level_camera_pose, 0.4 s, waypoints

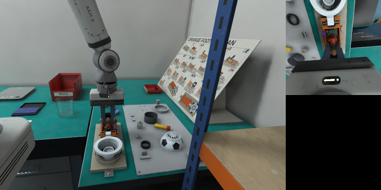R -112 304 509, 0 100 0, -98 0 -20, 19. Base. Camera 359, 2 36 93, 100 -5 0
R472576377500600500402500480019 B500500500

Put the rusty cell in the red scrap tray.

R472575377500600500402500480000
